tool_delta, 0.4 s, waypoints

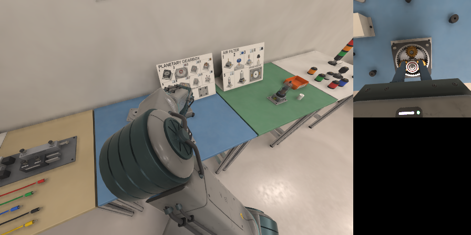R 8 549 415, -5 99 13, 92 0 39, 30. Base. Head 26 50. Camera 690, 0 77 64, 100 0 0

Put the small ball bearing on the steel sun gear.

R496500528500500500470 B500500500
